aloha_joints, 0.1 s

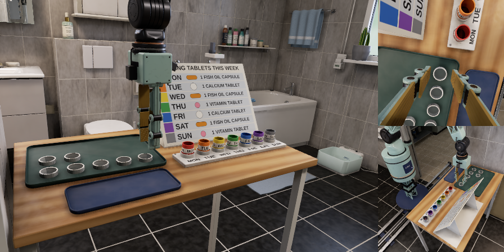R joints -5 44 110 -2 27 -83, 759 53 75, 0 -2 -100, -100 0 0, 55. Torso joints 151. Camera 52 356 356, 81 -50 -30, -51 -86 6
[-0.080, 0.768, 1.915, -0.040, 0.463, -1.453, 0.31, 0.151]

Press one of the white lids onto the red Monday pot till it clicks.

[-0.087, 0.792, 1.916, -0.001, 0.432, -1.480, 0.31, 0.151]
